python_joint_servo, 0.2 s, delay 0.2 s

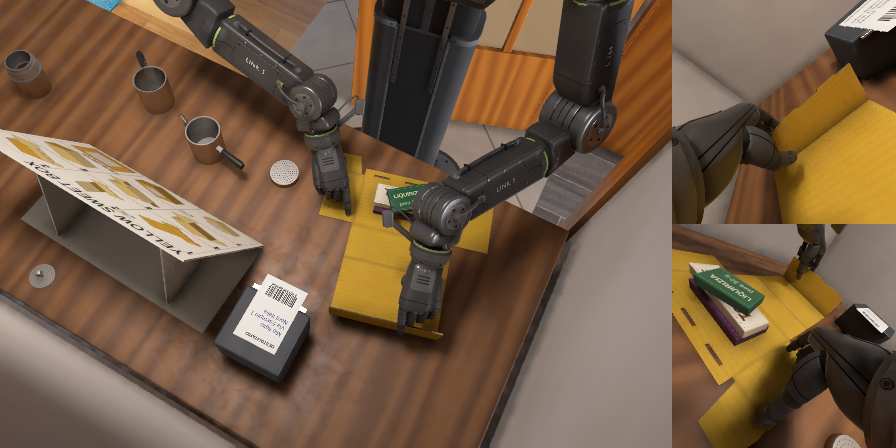R joints 17 43 -77 116 0 -48 63, 301 -45 791, -9 17 -98, 89 46 0, 61, tips 13 -12 102, 13 88 104, 5 37 62, -8 34 56, -17 33 50. L joints 10 21 -36 100 -11 -62 50, 508 133 832, 16 2 -99, -98 -10 -16, 12, tips 13 -30 105, 13 -72 105, 5 -37 63, -8 -34 55, -18 -33 50. Torso joints 816. Base. Camera 801 88 1758, -40 -12 -91, -33 94 3
right.servo_j([0.299, 0.746, -1.350, 2.031, -0.007, -0.835, 1.096])
right.gripper.move(0.061)
right.move_thumb(0.013, -0.012, 0.102)
right.move_index(0.013, 0.088, 0.104)
right.move_middle(0.005, 0.037, 0.062)
right.move_ring(-0.008, 0.034, 0.056)
right.move_little(-0.017, 0.033, 0.050)
left.servo_j([0.174, 0.359, -0.634, 1.738, -0.199, -1.090, 0.875])
left.gripper.move(0.012)
left.move_thumb(0.013, -0.030, 0.105)
left.move_index(0.013, -0.072, 0.105)
left.move_middle(0.005, -0.037, 0.063)
left.move_ring(-0.008, -0.034, 0.055)
left.move_little(-0.018, -0.033, 0.050)
torso.move(0.816)
base.move(0.000, 0.000, 0.000)

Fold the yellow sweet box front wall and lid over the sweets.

right.servo_j([0.297, 0.739, -1.353, 2.004, -0.003, -0.826, 1.097])
right.gripper.move(0.047)
right.move_thumb(0.011, -0.006, 0.104)
right.move_index(0.012, 0.076, 0.106)
right.move_little(-0.018, 0.033, 0.049)
left.servo_j([0.176, 0.358, -0.634, 1.738, -0.198, -1.092, 0.874])
left.gripper.move(0.006)
left.move_thumb(0.013, -0.035, 0.105)
left.move_index(0.013, -0.071, 0.105)
torso.move(0.815)
